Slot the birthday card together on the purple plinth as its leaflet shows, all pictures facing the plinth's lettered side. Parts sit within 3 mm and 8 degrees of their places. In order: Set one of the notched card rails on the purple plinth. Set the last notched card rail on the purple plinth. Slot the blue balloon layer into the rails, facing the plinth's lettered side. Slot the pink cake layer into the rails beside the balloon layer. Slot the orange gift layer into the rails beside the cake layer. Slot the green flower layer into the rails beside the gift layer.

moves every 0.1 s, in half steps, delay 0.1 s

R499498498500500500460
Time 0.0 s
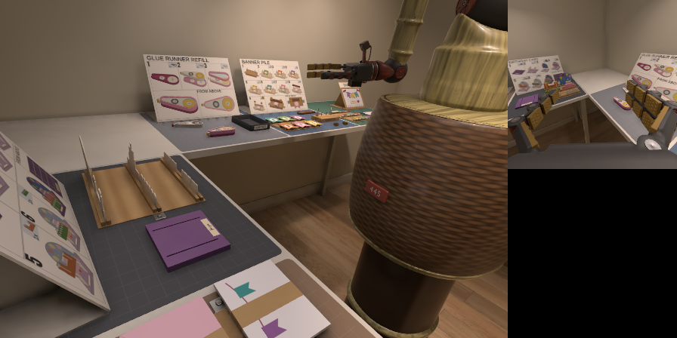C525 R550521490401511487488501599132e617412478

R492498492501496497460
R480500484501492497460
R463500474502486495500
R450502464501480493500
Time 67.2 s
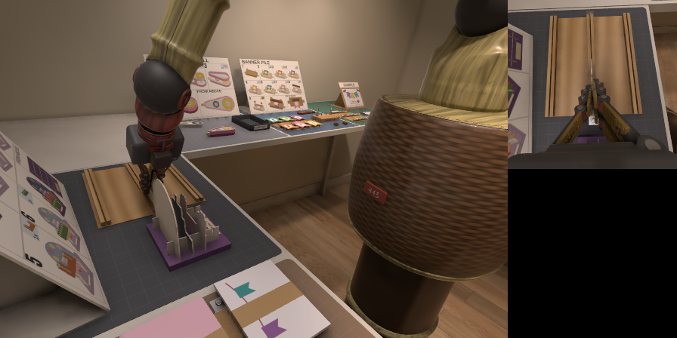C525 R448580389473587541582498558001e519430375

hold
hold
R504496500
hold
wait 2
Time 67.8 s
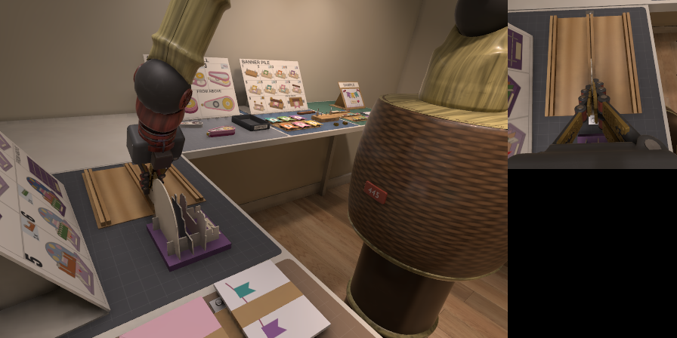C525 R448580389473587541582499558001e519429375

R503478501
R505458502
R521442509
R542442513
R566440503501500502500
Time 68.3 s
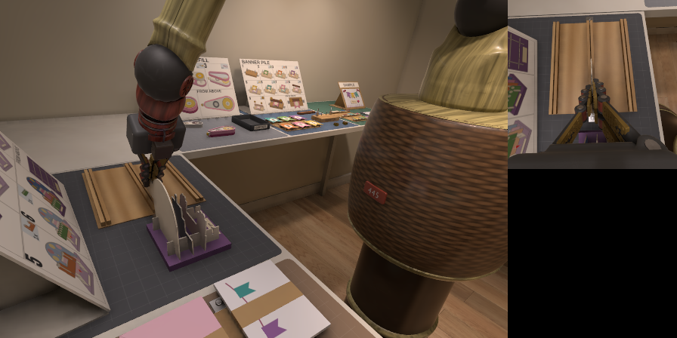C525 R450573390472587541582499558001e524421377

R584440484
R594450461500500500500
R593462444498500501500
R589480428
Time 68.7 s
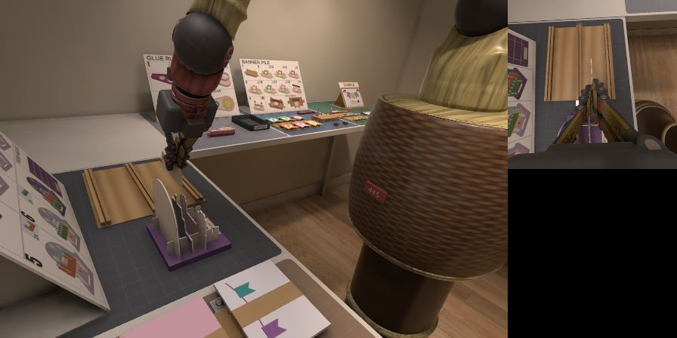C525 R469561384470587540581501558001e536409373

R584494421
R577510420498502501500
R567524427
R547534448498500501500
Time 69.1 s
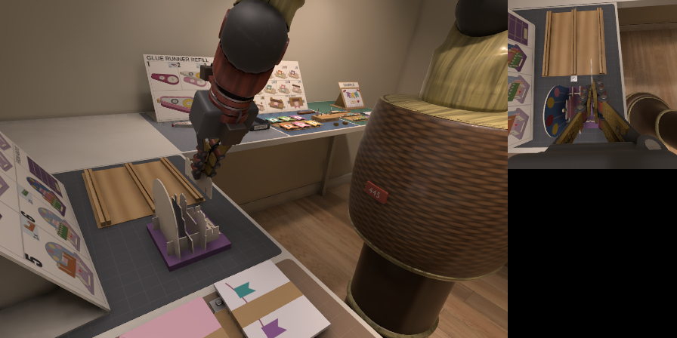C525 R483562370470587540582502558001e544407363

R528538469
R511526489
R504510498
hold
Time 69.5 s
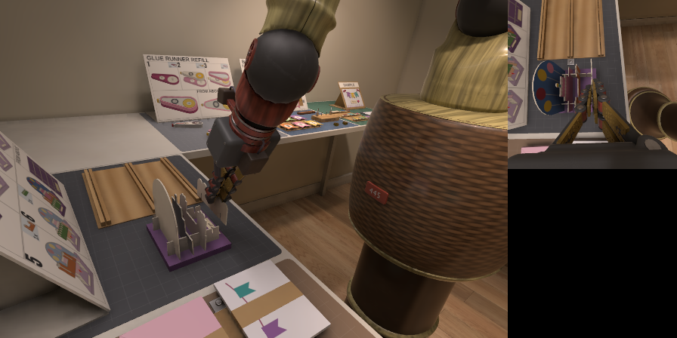C525 R487568364470587540581502558001e544411358

hold
hold
R496504500
R488510498499500498500
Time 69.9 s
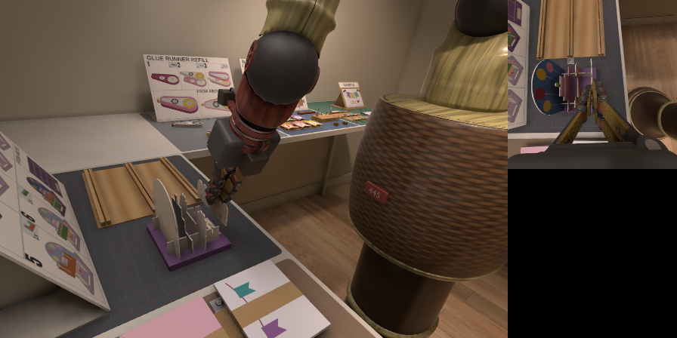C525 R487568364470587539581502558001e543412358

R486514497
R488514496
R494516496
R497514497
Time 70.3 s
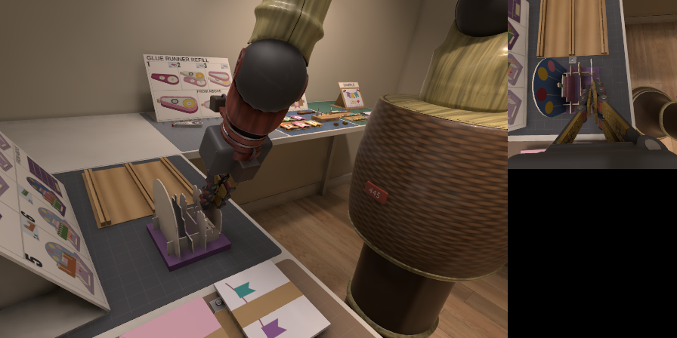C525 R485571363471587539582501558001e541415357

R499512498
R501512502
R501512502
R502514504
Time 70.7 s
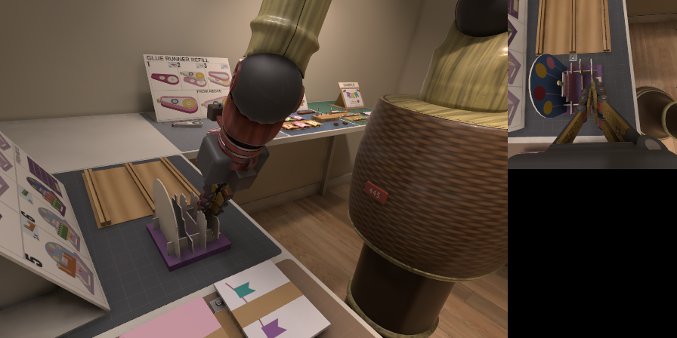C525 R484575362471587539582501558001e539418356

R501512502
R501512502
R501508502
R503506503
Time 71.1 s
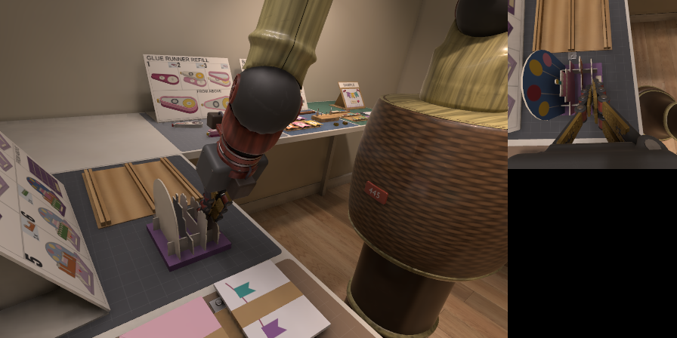C525 R484578362471587539582501558001e538420355

R503502501
hold
hold
R502500504
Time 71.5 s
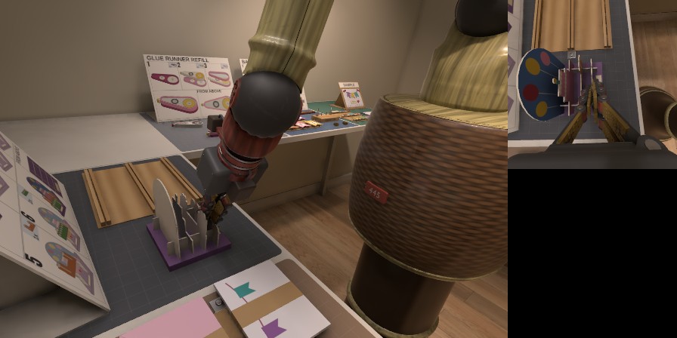C525 R484578362470587539582502558001e538420355

R502498504500500500510
R502498504500500500503
hold
hold
hold
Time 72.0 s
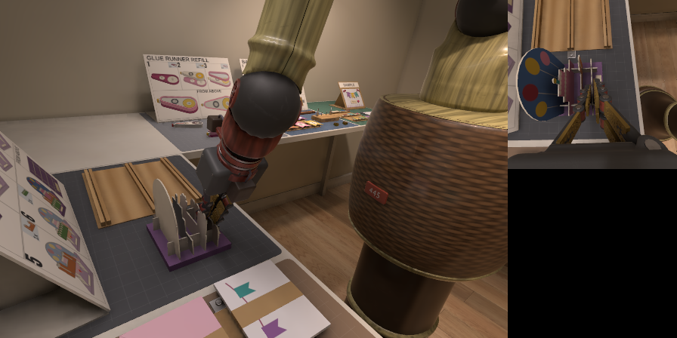C525 R484578362470587539582501558008e538420355

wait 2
R503478503
R503460503500500500540
R503436503500500500540
R505428502500500500540
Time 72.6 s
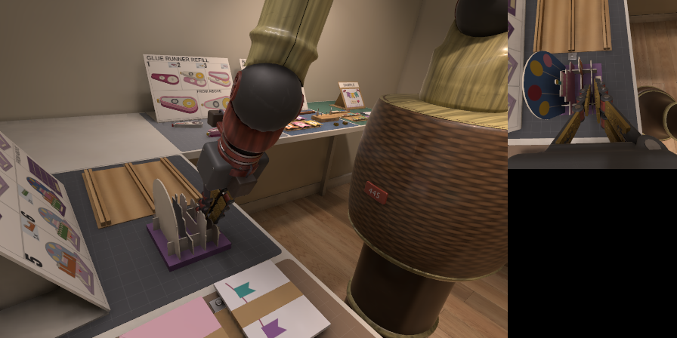C525 R485572362470587539581502558008e541415357

R510426494500500500540
R521434483500500500540
R537440465500500500540
R551442451502500499535
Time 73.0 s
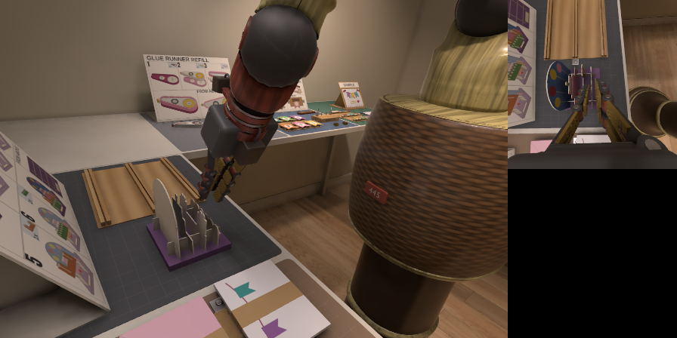C525 R487560360470587539581502558019e549404358

R559446445
R559452445
R549462458
R534468468
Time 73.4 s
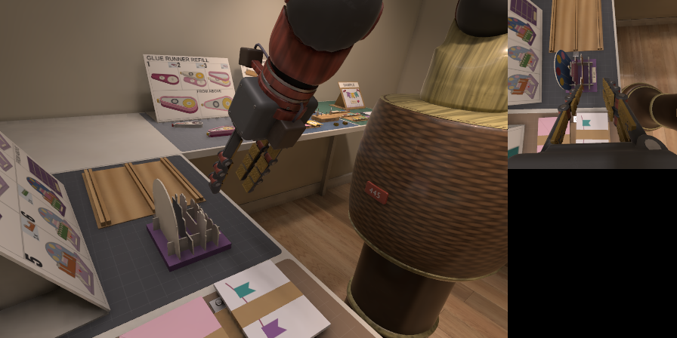C525 R499550348470587540581502559050e559397354

R518482486
Re494492490
R501496502
hold
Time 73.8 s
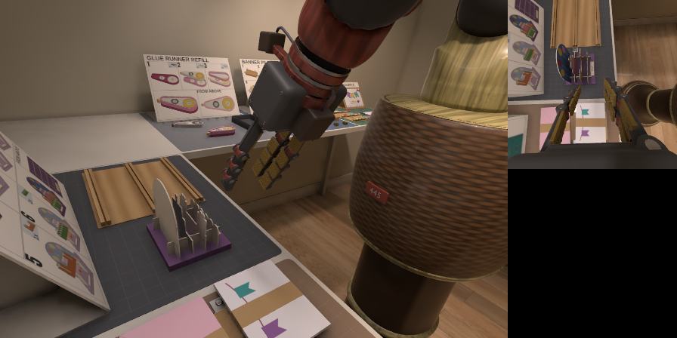C525 R502547345470587540581501558050e561396353

hold
hold
hold
hold
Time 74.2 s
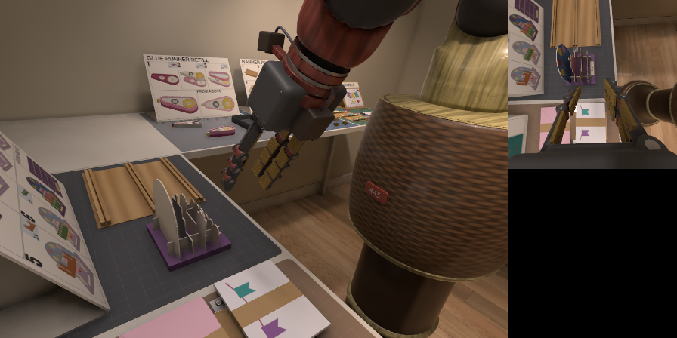C525 R502547345470587540581501558050e561396353

hold
hold
hold
hold
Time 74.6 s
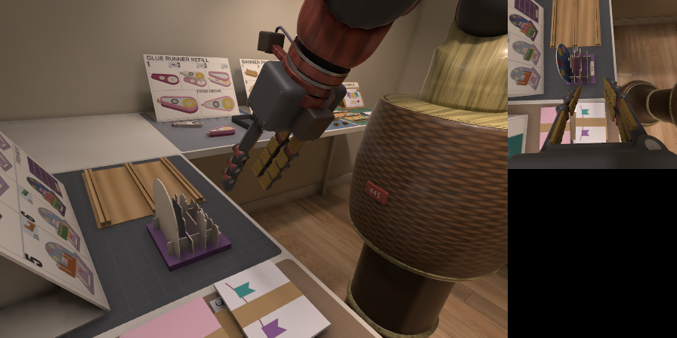C525 R502547345470587540581501558050e561396353

hold
hold
hold
